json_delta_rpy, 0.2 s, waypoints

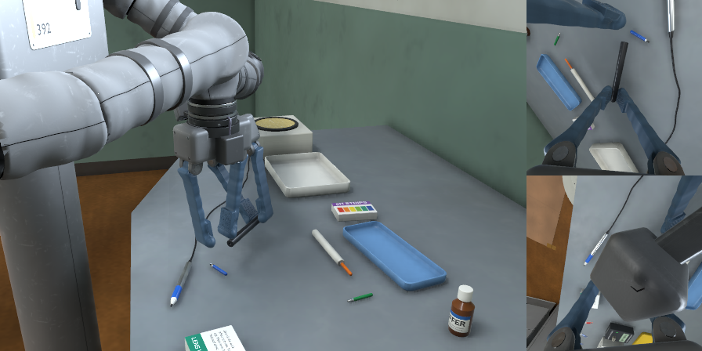R 410 -168 84, -1 0 -100, 58 81 -1, 22. L 442 -39 53, 39 -9 -92, -88 27 -40, 10. Camera 607 -787 427, -19 91 -37, 98 20 0

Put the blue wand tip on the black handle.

{"right": {"position": {"x": -0.9, "y": 23.2, "z": -49.0}, "rotation": {"roll": 0.1, "pitch": -0.5, "yaw": 0.0}}, "left": {"position": {"x": -2.7, "y": -4.0, "z": -0.9}, "rotation": {"roll": 7.7, "pitch": -9.4, "yaw": -17.2}, "grip": 0.07}}
